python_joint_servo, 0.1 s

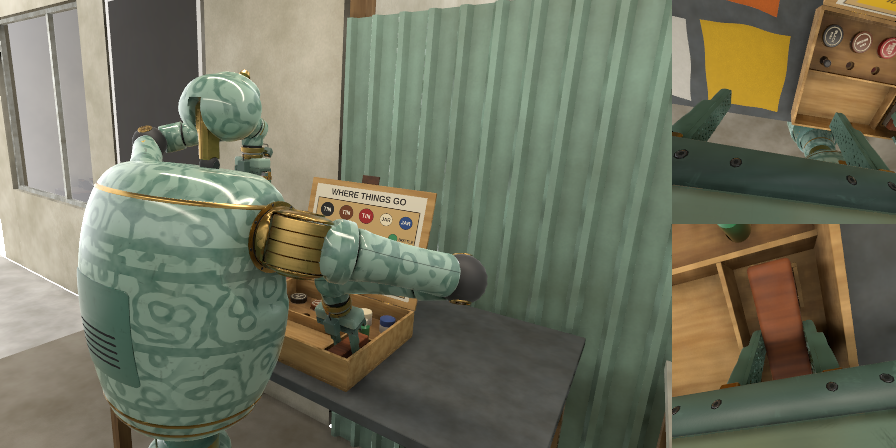R joints 82 40 -109 136 71 -100 132, 357 -136 58, 35 2 -94, 5 -100 0, 41. L joints 136 57 -109 103 154 -122 87, 449 307 354, 0 0 -100, 0 -100 0, 110. Torso joints 319. Base. Camera -440 -707 599, 77 60 -23, 62 -78 4
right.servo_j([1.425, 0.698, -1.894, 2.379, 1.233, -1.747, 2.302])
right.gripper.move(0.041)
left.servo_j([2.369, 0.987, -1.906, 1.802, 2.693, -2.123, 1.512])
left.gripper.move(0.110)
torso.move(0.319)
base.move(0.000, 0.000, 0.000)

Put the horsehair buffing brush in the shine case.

right.servo_j([1.421, 0.696, -1.903, 2.372, 1.217, -1.738, 2.301])
right.gripper.move(0.034)
left.servo_j([2.368, 0.988, -1.906, 1.803, 2.692, -2.122, 1.512])
